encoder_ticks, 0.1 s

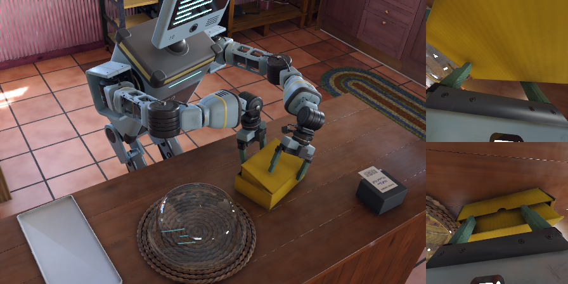R joints 132 15 -100 94 92 -79 77, 528 -15 92, 20 2 -98, -3 100 2, 100. L joints 122 10 -100 50 124 -66 -1, 658 0 80, 2 -52 -85, 57 71 -42, 108. Torso joints 395. Base. Camera 1181 -1027 1104, -50 60 -63, 74 67 5
3548,2221,909,3115,3095,1148,2923,100,3440,2163,914,2620,3464,1298,2039,108,395,0,0,2048

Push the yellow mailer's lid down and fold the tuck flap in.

3570,2228,917,3134,3112,1137,2931,100,3425,2158,908,2615,3460,1301,2037,108,395,0,0,2048
